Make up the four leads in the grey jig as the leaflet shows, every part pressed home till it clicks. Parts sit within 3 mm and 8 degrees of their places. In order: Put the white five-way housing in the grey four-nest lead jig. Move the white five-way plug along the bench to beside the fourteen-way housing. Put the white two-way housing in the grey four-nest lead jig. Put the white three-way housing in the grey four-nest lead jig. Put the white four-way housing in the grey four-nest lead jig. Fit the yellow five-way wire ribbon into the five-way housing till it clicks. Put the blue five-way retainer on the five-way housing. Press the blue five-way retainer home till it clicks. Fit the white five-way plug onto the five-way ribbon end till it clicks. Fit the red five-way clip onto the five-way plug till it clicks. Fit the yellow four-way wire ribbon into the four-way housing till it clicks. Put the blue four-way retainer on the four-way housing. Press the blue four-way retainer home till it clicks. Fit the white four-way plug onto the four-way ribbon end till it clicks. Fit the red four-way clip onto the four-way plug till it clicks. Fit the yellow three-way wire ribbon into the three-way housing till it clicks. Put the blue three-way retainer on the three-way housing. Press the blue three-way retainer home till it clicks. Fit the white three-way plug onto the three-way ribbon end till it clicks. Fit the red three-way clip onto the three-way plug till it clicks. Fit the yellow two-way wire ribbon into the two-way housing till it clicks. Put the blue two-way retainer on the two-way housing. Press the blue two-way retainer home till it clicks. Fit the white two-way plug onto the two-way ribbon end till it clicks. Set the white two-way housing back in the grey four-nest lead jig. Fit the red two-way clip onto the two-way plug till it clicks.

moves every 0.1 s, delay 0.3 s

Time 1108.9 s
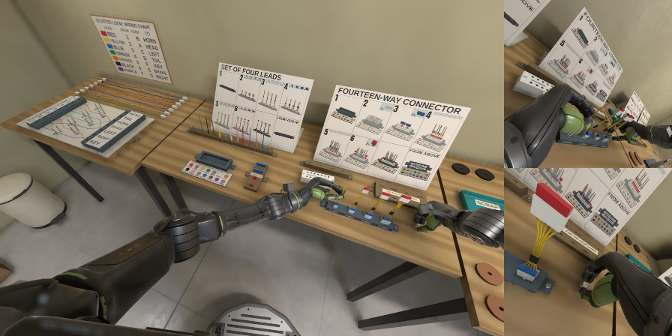C549 R633651324500600500543500590016t515531624i524562625m506562625r490540566l479539560e631562236 L569634343596505473473503404000t515461624i523448625m506448625r490457556l478458551e457608296 E506549

hold
Ri500495500m500495500
Rt500503500i500495500m500495500
Rt500503500i500495500m500495500
Ri500495500m500495500 Lt501492498i500504499
Rt500501500i499499500m500499499
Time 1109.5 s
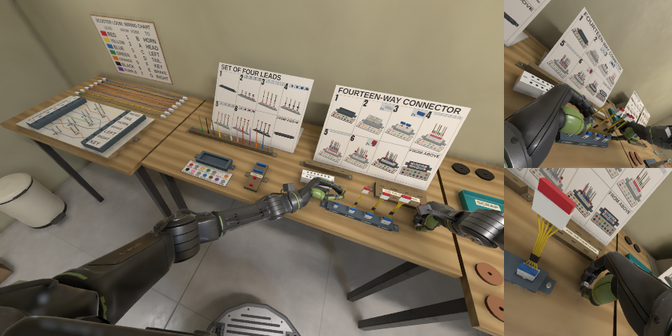C549 R633651324500600500543500590008t515535624i524558625m506558625r490540566l479539560e631562236 L569634343596505473473503404000t515461624i523448625m506448625r490457556l478458551e457608296 E506549

Rt501505498i499498499m500498498r500500499l500500498
Rt501506498r500500497
Rm500497499l501500497
Rt500504499r500500497
Rl500500498
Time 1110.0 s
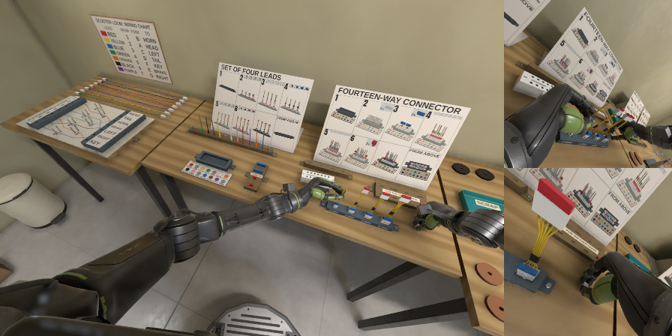C549 R633651324500600500543500590004t515535624i524555626m506555625r490540566l479539559e631562236 L569634343596505473473503404000t515461624i524448626m506448625r490457556l478458551e457608296 E506549

Rr500501498l500501498
Rt499504499
hold
hold
hold
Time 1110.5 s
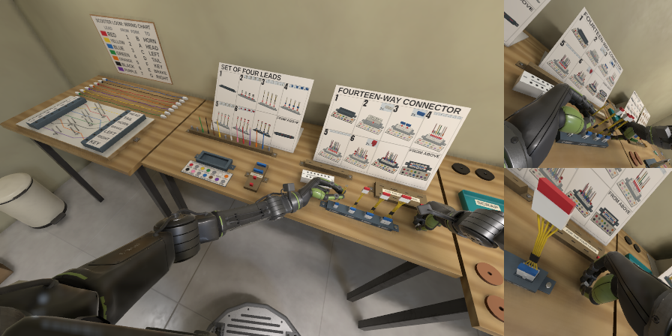C549 R633651324500600500543500590003t516537624i524554625m506554625r490541561l479540555e631562236 L569634343596505473473503404000t515461624i524448626m506448625r490457556l478458551e457608296 E506549

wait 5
Rt499506498i499497499m500496498r499501499l500500499
Rt499507498r499501498l500500498
Rr500500497
Rr500501497l500501498
Ri500497499
hold
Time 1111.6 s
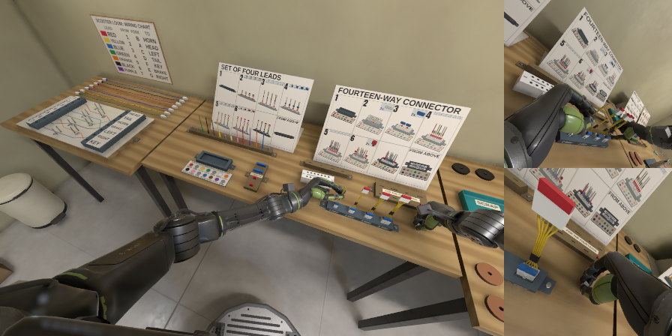C549 R633651324500600500543500590002t516537624i523554625m507554625r490542560l478540554e631562236 L569634343596505473473503404000t515461624i524448626m506448625r490457556l478458551e457608296 E506549

hold
hold
hold
Lt501492498i499505498
hold
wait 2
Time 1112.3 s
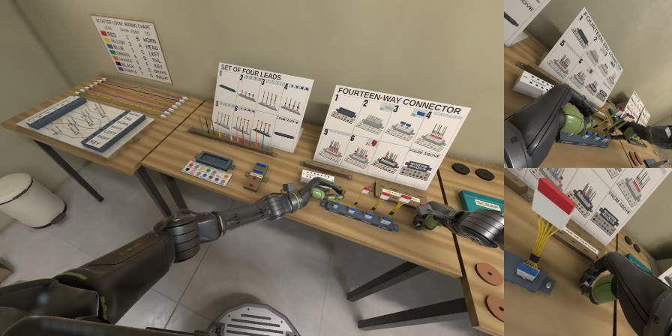C549 R633651324500600500543500590001t516537624i524553625m507554625r490542557l478541552e631562236 L569634343596505473473503404000t515461624i524448626m506448625r490457556l478458551e457608296 E506549

hold
Rt498511497i499496499m499494498r500501499l500500499
Rt498512496m499493497
Rt499512496
Rm499492496r500500499
hold
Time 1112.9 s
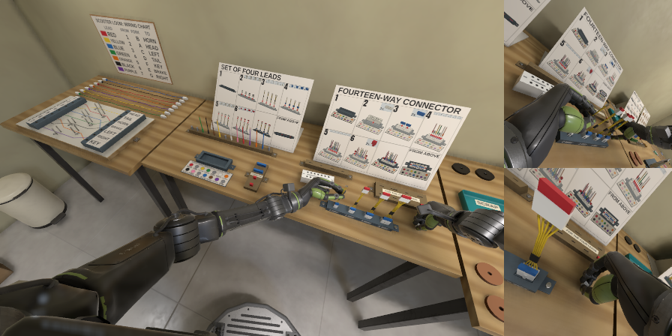C549 R633651324500600500543500590001t515538624i524553625m507554626r490543557l478541552e631562236 L569634343596505473473503404000t515461625i524448625m506448625r490457556l478458551e457608296 E506549

hold
hold
hold
hold
Rt499513495i499495498m500490495 Lt502491496
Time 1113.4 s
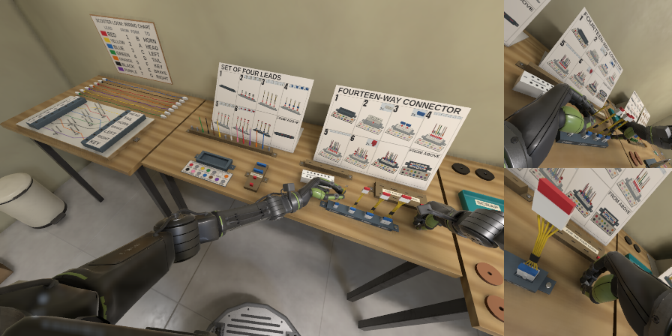C549 R633651324500600500543500590000t515539624i524552625m505554626r490543556l478541551e631562236 L569634343596505473473503404000t515461625i524448625m506448625r490457556l478458551e457608296 E506549

Rt499514495
Ri498495498m500489495
hold
hold
hold
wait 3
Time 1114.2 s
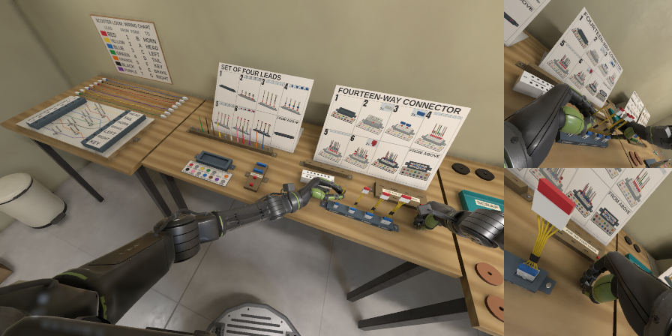C549 R633651324500600500543500590000t515539624i523551625m506554626r490543556l478541551e631562236 L569634343596505473473503404000t516461624i524448625m506448625r490457556l478458551e457608296 E506549

hold
Lt500492498
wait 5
Rt498514495i499496499m499488494
hold
hold
hold
hold
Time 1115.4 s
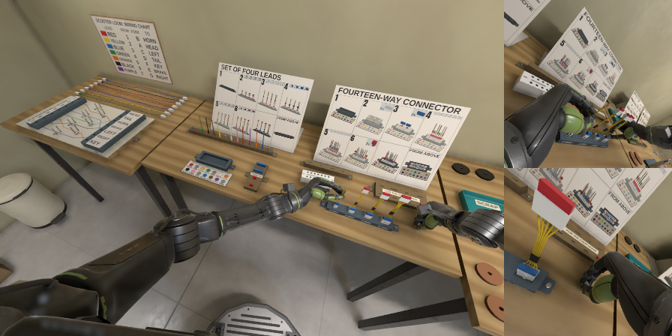C549 R633651324500600500543500590000t515539624i523552625m506554626r490543556l478541551e631562236 L569634343596505473473503404000t516461624i524448625m506448625r490457556l478458551e457608296 E506549

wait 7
Rt497513495i500498499
Rt497512496m499489494
R499498499t497511496i500499499
R499497499t497510496m500490494
R499496499
R499496500
Rm499490495
Ri500499500
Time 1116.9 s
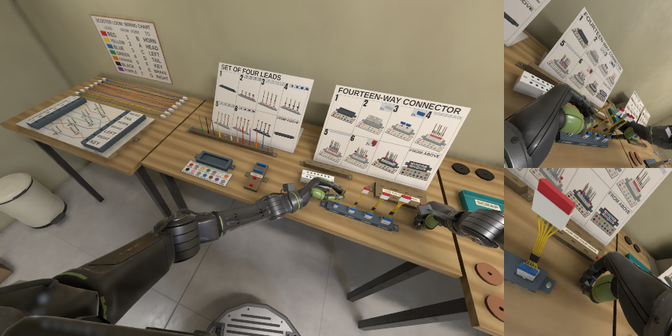C549 R633651324500600500543500590000t515539624i524552625m505554626r490543556l478541551e631562236 L569634343596505473473503404000t516461624i524448625m506448625r490457556l478458551e457608296 E506549

R499498499
hold
hold
hold
hold
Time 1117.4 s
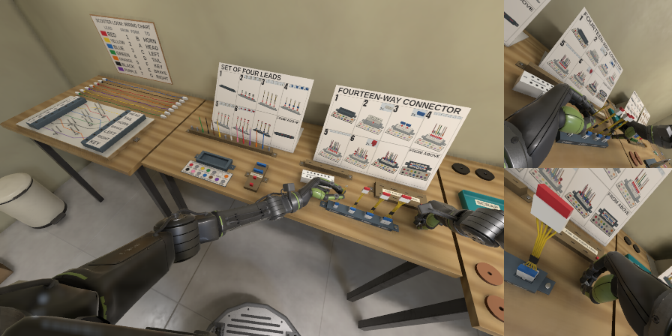C549 R633650324500600500543500590000t514538624i524552625m506554626r490543556l478541551e631562236 L569634343596505473473503404000t515461624i524448625m506448625r490457556l478458551e457608296 E506549

hold
Lt501491497i498505498m500503499
Rt498512496i499498499
hold
Rm500489494
Rt498511496m500490495
R499500498505500497500t497509497i500499500m500491496
R498501497509500495500t497508497i499500500m499492496
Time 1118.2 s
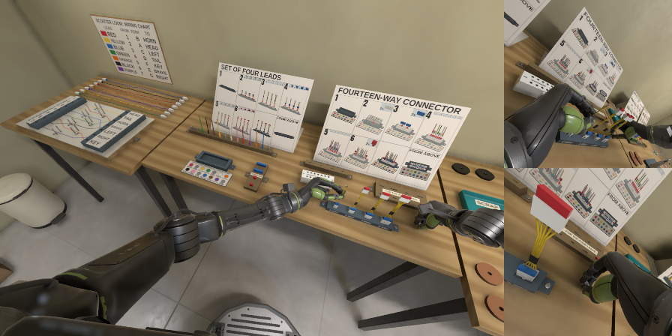C549 R633650324500600500543500590000t515539624i524552625m506554626r490543556l478541551e631562236 L569634343596505473473503404000t516461624i523448625m507448625r490457556l478458551e457608296 E506549

R498501497507500497500t497507498
R498500499t498506498
Ri500499500
Rm500493497
R499499499t498506498
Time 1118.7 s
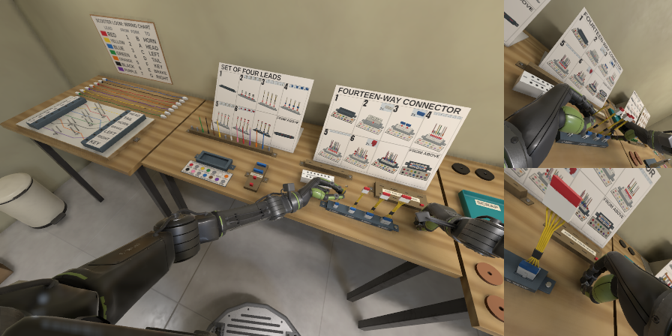C549 R633651324504599509543490590000t514538624i523552625m506554626r490543556l478541551e631562234 L569634343596505473473503404000t516461624i523448625m507448625r490457556l478458551e457608296 E506549

R499499499r500500501
Rl501500501
hold
Rt499505499i500500499m500494497
Rt499504499r500499501l500500501
Rt499503499i500501500m500495498r500499502l500499502
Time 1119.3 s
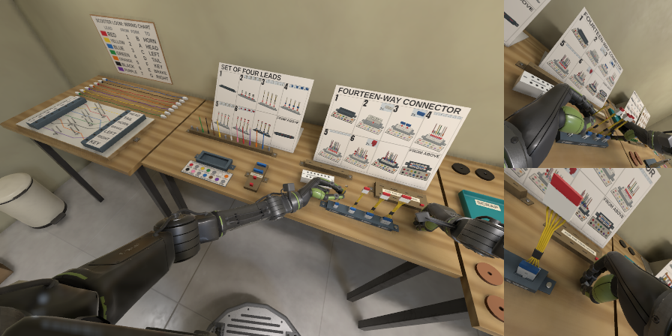C549 R633651324504599509543490590000t514538624i523552625m506554626r490543557l478541552e631562234 L569634343596505473473503404000t516461624i523448625m507448625r490457556l478458551e457608296 E506549

Rr500499502
Rt499503499m500496498r500499502l501499502
Rt499502499r500499502
Rl501500502
Rt499502499m500497499l500500501
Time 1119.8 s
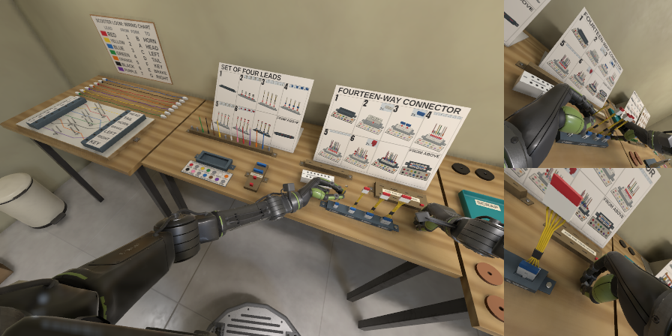C549 R633651324504599509543490590002t515537624i524553625m506554626r490542559l478540554e631562234 L569634343596505473473503404000t516461624i523448625m507448625r490457556l478458551e457608296 E506549

Rt500501500m500499500l500500499
Rt500499500i500501500m500501500r500500499l500500499
Rt500497500i500504500m500503500 Li499504498m499504497
Rt500495500i500506500m500505500
Rt500492500i500509500m500510499r500500502l500500502
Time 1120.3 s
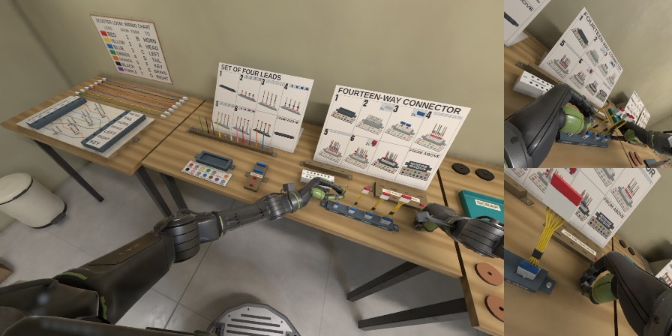C549 R633651324504599509543490590002t515536624i524553625m507555626r490541561l479540555e631562234 L569634343596505473473503404000t516461624i523448625m507448625r490457556l478458551e457608296 E506549

Rt500491500m500507499r500500504l500499503
Rt500492500m500503499r500499504
Rr500500502l501499502
Rr500500502l500500502
Rt500497501l500500502
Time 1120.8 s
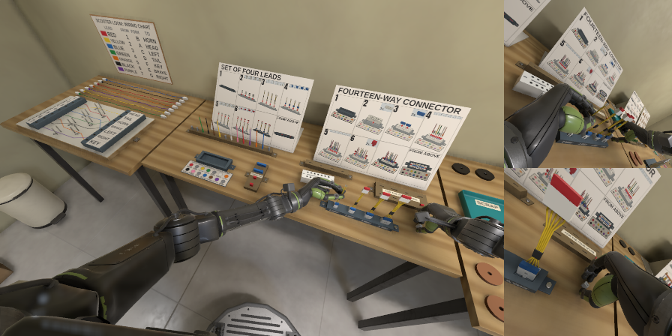C549 R633651324504599509543490590019t515529624i524563625m507564625r490541563l478539557e631562234 L569634343596505473473503404000t516461624i523448625m506448624r490457556l478458551e457608296 E506549

Rt500498501
hold
Rt500499501
hold
Rt500499501
hold
Rt500500501
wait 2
R499501499499504500500t500500499
R499501499498509501500
R499501500497512502500
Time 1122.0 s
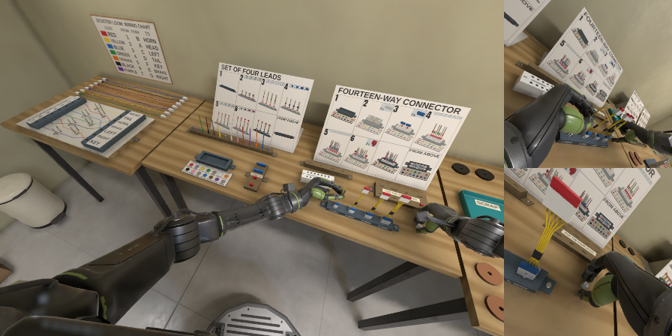C549 R633651324504599509543490590020t515528625i524563625m507564625r490540566l478539559e631562234 L569634343596505473473503404000t516461624i523448625m506448624r490457556l478458551e457608296 E506549

R499500500497514502500
R499500500497515502500 Lt500491497m500503499
R498499500497514502500t501500500
R499499499498511502500
R499499499499508501500
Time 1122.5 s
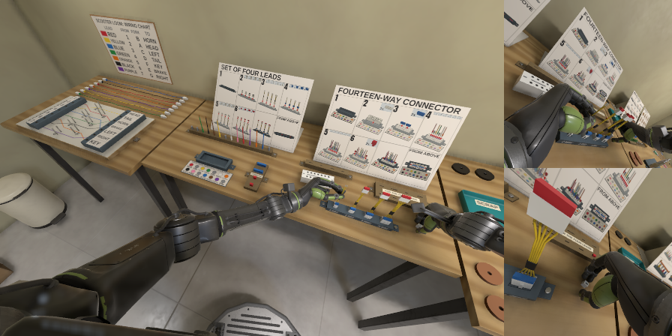C549 R633651324503600504557495582020t514528624i524563625m507564625r490540566l478539559e631563237 L569634343596505473473503404000t516461624i523448625m506448624r490457556l478458551e457608296 E506549

R499499500499504500500
hold
Ri500501500
Rt501504500i500499500m499499500r500500499l501500499
Rr500500497l501501498
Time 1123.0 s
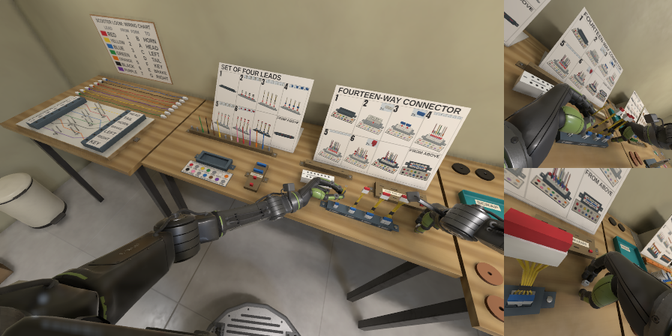C549 R633651323500600500571500570020t515529624i524563625m507564625r490540566l478539559e630565240 L569634343596505473473503404000t515460624i523448625m506447625r490457556l478458551e457608296 E506549

Ri500498500m500499500l501500497
Rt500503500i500498500m500498500r500500497l500500498
Rt500503500r500501498l500500498
Rt500503499i500498500m500498500
Rt500503499i500498500m500498500l500501499
Rt500499500i500500501m500500501r500499505l500500504
